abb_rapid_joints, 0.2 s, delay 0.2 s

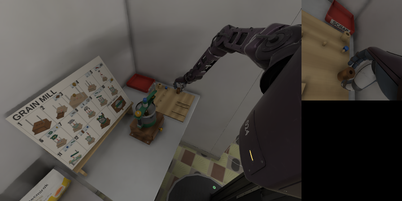R joints 37 72 -107 65 -31 -17 159, 316 -560 46, 0 0 -100, 81 -59 0, 37, tips 13 14 104, 20 64 106, 5 64 106, -8 33 56, -17 33 50. Torso joints 854. Base. Camera 262 182 742, 22 -63 -74, -96 -29 -4
MoveAbsJ [36.9,71.8,-107.5,64.7,-30.6,-16.5,158.8], vmax, fine, tool0;
g_MoveTo 37.5;
Set_thumb [12.6,14.3,104.4];
Set_index [20.1,64.3,105.6];
Set_middle [5.3,64.4,105.6];
Set_ring [-8.3,33.4,55.8];
Set_little [-17.4,32.6,50.2];
Set_torso [854.1];
Set_base [0.0,0.0,0.0];

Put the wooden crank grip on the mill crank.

g_MoveTo 22.0;
Set_thumb [12.6,21.4,104.5];
Set_index [20.1,54.0,105.6];
Set_middle [5.2,54.2,105.7];
Set_ring [-8.3,33.3,55.7];
Set_little [-17.2,32.7,50.5];
Set_base [0.0,0.1,0.0];
